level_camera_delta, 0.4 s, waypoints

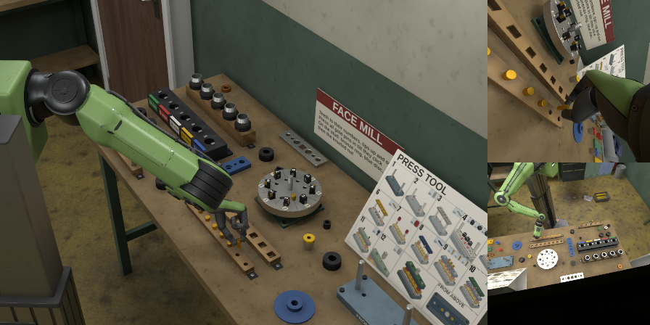R -22 1195 1180, 27 85 -46, 89 -4 45, 3, tips 15 33 124, 16 57 125, 7 43 64, -10 42 57. Base. Camera 2063, 0 62 78, 100 1 0

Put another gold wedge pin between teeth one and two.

R549479571499466497497t501507498i501493498m500500499r500500501 B500500500
